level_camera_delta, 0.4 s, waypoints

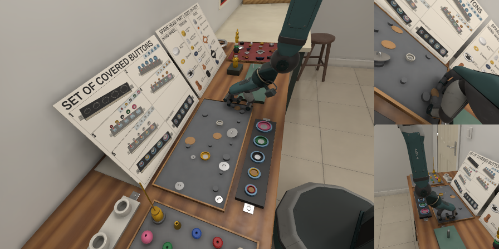R 139 471 570, -3 100 2, -88 -3 48, 9, tips 17 29 106, 18 63 108, 6 43 71. Camera 474, -8 68 73, 99 12 0

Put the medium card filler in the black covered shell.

R500497500500500500497t500501500i501497499m500500496
